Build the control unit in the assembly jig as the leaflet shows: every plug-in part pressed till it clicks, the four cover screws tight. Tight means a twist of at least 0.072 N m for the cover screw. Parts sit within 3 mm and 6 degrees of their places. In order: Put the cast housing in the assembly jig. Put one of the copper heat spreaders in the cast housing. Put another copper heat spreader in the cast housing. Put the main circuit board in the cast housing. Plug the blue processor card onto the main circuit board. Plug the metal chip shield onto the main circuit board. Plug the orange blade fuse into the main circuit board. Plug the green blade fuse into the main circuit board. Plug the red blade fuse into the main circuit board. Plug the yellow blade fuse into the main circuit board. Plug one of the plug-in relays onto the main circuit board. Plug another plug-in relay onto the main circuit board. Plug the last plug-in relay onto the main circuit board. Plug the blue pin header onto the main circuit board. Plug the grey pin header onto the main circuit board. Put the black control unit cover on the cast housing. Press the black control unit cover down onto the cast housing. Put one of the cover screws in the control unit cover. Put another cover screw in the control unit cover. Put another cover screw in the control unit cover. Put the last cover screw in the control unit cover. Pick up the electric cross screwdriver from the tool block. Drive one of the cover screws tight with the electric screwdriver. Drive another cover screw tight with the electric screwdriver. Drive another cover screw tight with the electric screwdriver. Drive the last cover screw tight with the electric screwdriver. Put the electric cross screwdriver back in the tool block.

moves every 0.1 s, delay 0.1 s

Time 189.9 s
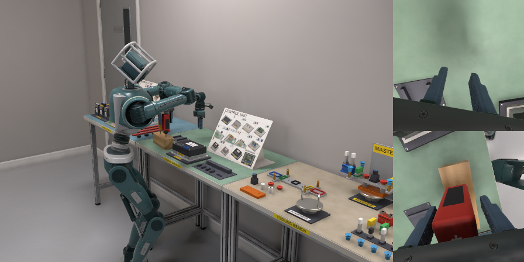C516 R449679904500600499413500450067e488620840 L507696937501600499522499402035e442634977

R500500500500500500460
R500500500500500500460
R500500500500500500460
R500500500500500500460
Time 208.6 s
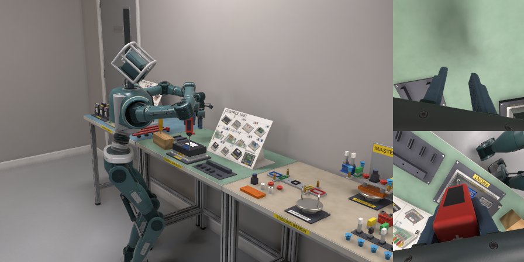C516 R489662836500600500401500511042e486623762 L506696937502600499522499402035e442634977

R501493500
R499485501499499499500
R494483507
R489488514
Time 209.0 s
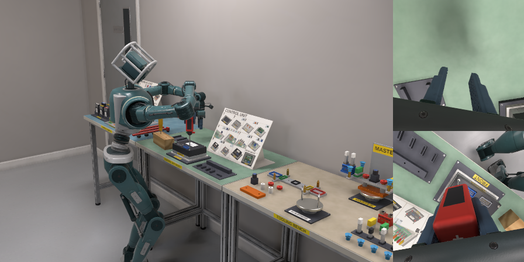C516 R489658836500600499400500509042e486620764 L507696937501600499522499402035e442634977

R480494527500501500500
R471498538500502500500
R467499543e514483544
R467500544501501500500e510482547
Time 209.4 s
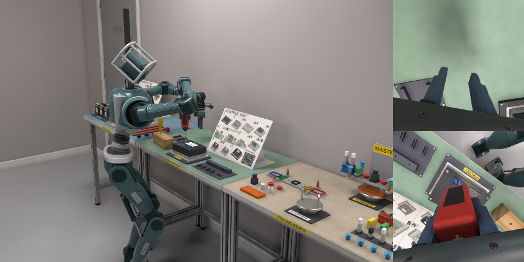C516 R479656849501600499401501511042e492615780 L507696937501600499522499402035e442634977

R468501542501502500500
R471502538500502500500
R480504525
R491506512
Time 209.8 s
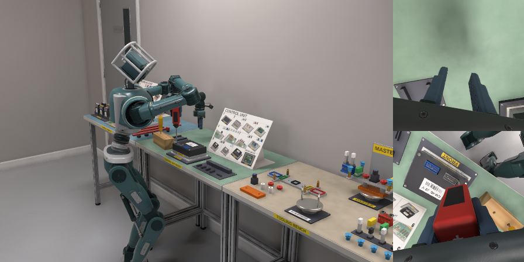C516 R466657866501600498401501513042e494609798 L507696937501600499522499402035e442634977

hold
hold
R500499500
hold
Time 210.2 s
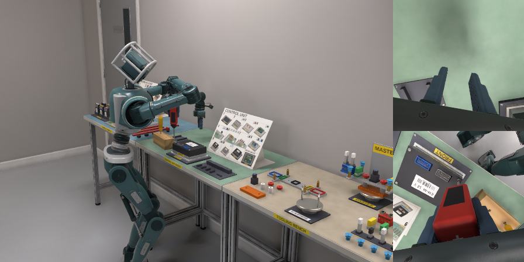C516 R465658867501600499401501513042e494610799 L507696937501600499522499402035e442634977

R500500500
R500504501
R500508502
R500510502
R500511500
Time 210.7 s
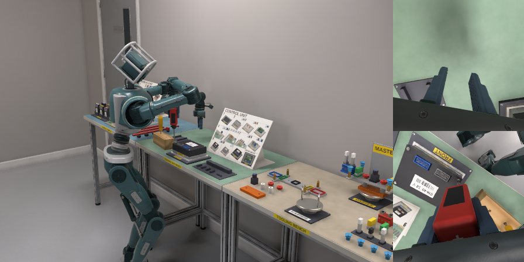C516 R465661868501600499401501513042e495611800 L507696937501600499522499402035e442634977

R500511500
hold
R501509500
R501508500
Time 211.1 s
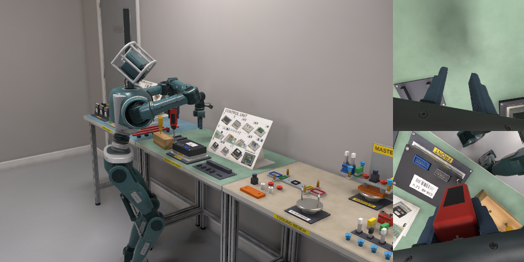C516 R465661868501600498401501513042e495611800 L506696937502600499522499402035e442634977

hold
R500507500
hold
hold
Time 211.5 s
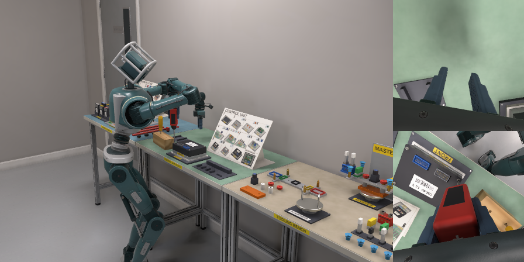C516 R465661868501600498401501513042e495611800 L507696937502600499522499402035e442634977

R500507500
hold
R501508499
hold
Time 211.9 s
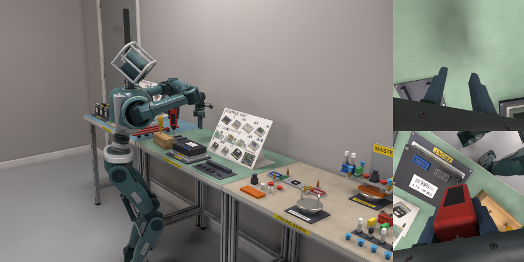C516 R465661868501600498401501513042e495611800 L507696937502600499522499402035e442634977

R500507500
hold
R500507500
R500508500
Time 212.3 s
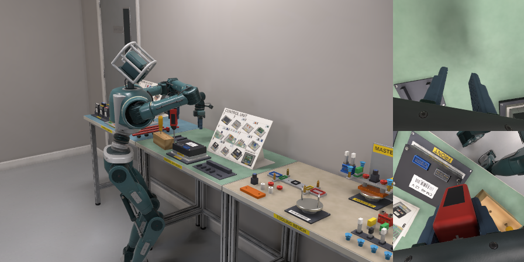C516 R465661868501600499401501513042e495611800 L507696937502600499522499402035e442634977

hold
hold
hold
hold
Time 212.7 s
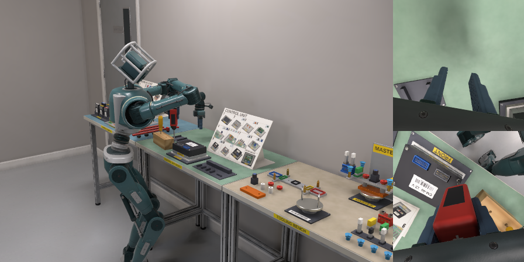C516 R465661868501600498401501513042e495611800 L507696937502600499522499402035e442634977

hold
hold
R501508500
hold
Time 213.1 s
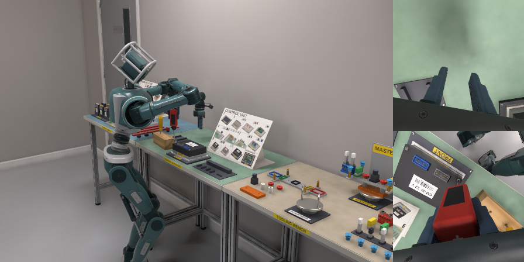C516 R465662868501600498401501513042e495612800 L507696937502600499522499402035e442634977

hold
hold
R500507499
hold
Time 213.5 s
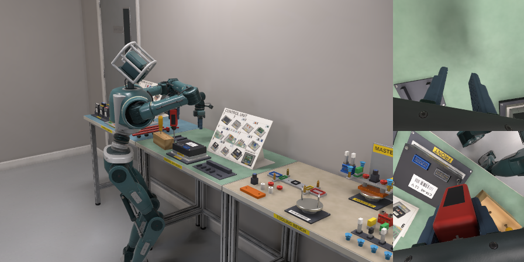C516 R465662868501600498401501512042e495612800 L507696937502600499522499402035e442634977

R500508500
R500508500
hold
hold
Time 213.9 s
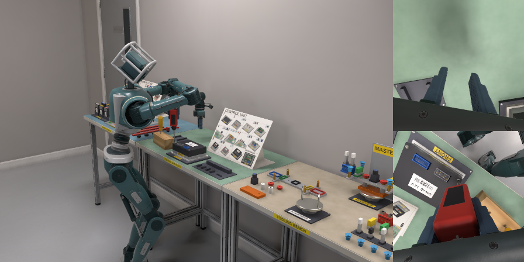C516 R465662868501600499401501511042e495612800 L507696937502600499522499402035e442634977

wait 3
R500504500501500500500
R500500500501498500500
R500492500500498500500
R499484502500498500500
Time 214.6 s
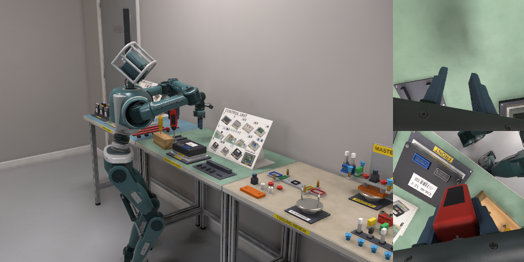C516 R465661868501600499400501510042e495612800 L507696937501600499522499402035e442634977

R495484512500494500500
R490491525500487500500
R483498544500479500500
R477502558501474500500
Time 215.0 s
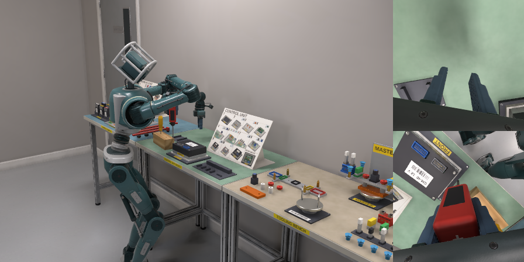C516 R461657879501600499400501490042e493609813 L507696937501600499522499402035e442634977

R472503563501471500500
R473504559501472500500
R481506540500480500500
R490507519500490500500
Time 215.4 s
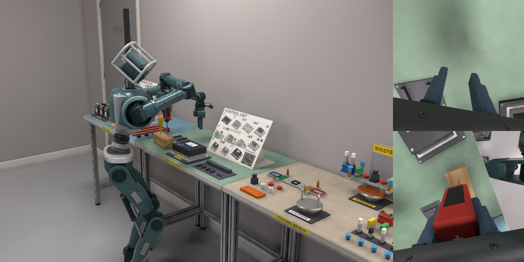C516 R450659903501600499411500454042e486611838 L507696937501600499522499402035e442634977

R497504506501496500500
hold
hold
hold
R499502500
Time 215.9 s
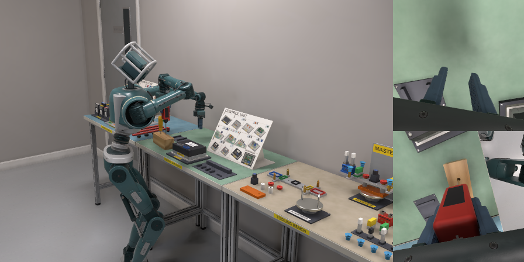C516 R449660904501600500413501451042e486612839 L507696937501600499522499402035e442634977

R499504500
R499505499
R500504499
R500504500
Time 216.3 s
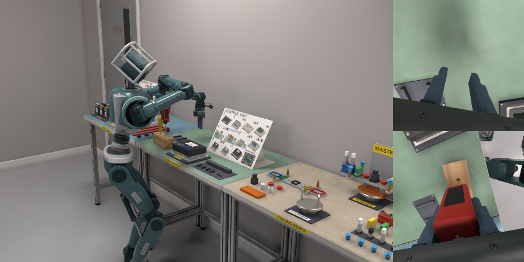C516 R449662904501600500413501451042e486613840 L507696937501600499522499402035e442634977

R500505500
R500505500
R500503500
R500501500
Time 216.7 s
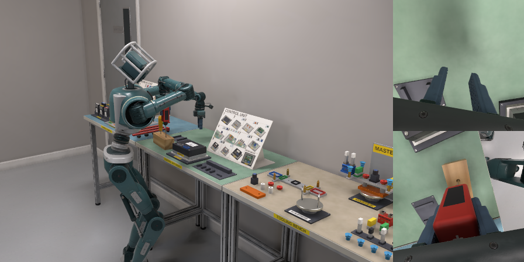C516 R449664904501600500413501451042e486614840 L507696937501600499522499402035e442634977

hold
hold
R500507500
R500517500
R500525500
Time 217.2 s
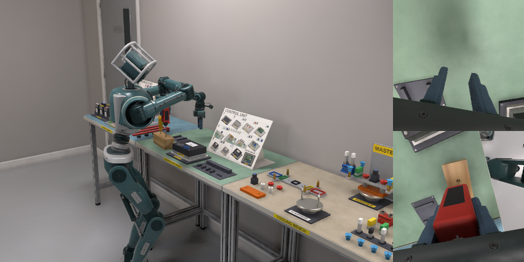C516 R449667904501600500413501451042e487616840 L507696937501600499522499402035e442634977

R500528500
R500523500
R500515500500500500518
R500507500
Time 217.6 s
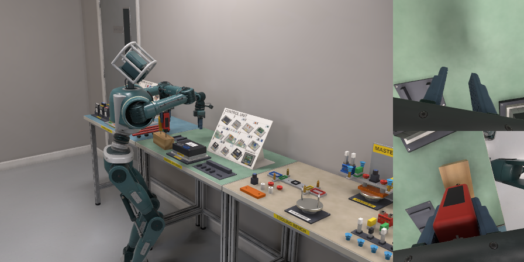C516 R449678904501600499413500451042e488621840 L507696937501600499522499402035e442634977

hold
hold
R500499500
R500492500
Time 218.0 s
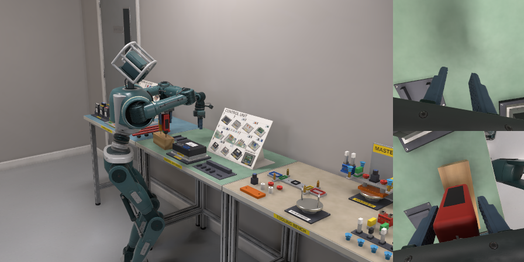C516 R449679904501600500413500451060e488621841 L507696937501600499522499402035e442634977

R500484500
R500475500
R500468500
R500461500
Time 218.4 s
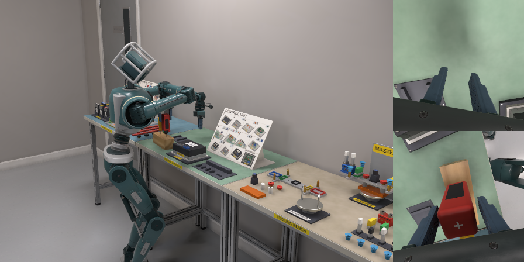C516 R449672904501600500413500451060e487618840 L507696937501600499522499402035e442634977

R502460498
R508472489
R516485479
R524490467
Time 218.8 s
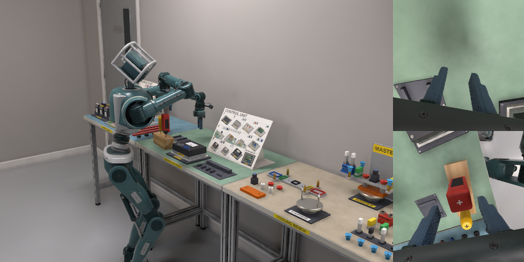C516 R450657902501600500413501451060e486611837 L507696937502600499522499402035e442634977

R529491461
R526494465
R518496475
R509498487
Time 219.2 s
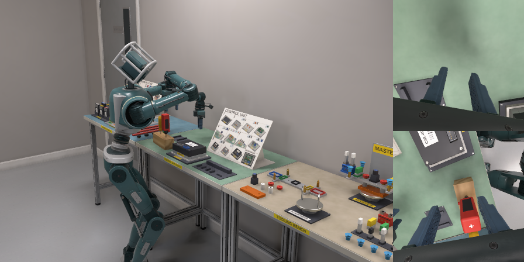C516 R462653886501600500413501451060e493612818 L507696937501600499522499402035e442634977

R503500496
hold
hold
hold
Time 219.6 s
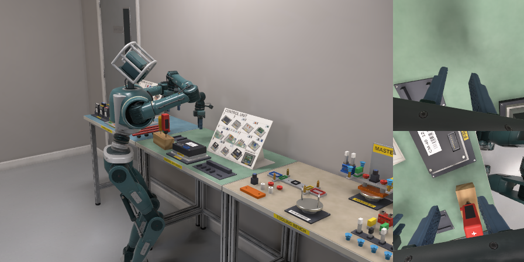C516 R464653884501600500413501451060e494612817 L507696937501600499522499402035e442634977

hold
hold
hold
hold
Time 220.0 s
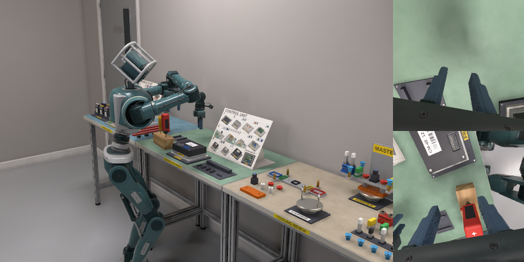C516 R464653884501600499413501451060e494612817 L507696937501600499522499402035e442634977

hold
hold
hold
hold
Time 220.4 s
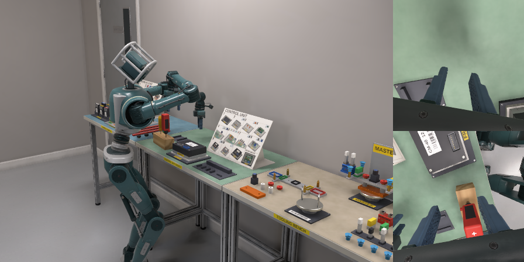C516 R464653884501600499413501451060e494612817 L507696937501600499522499402035e442634977

done
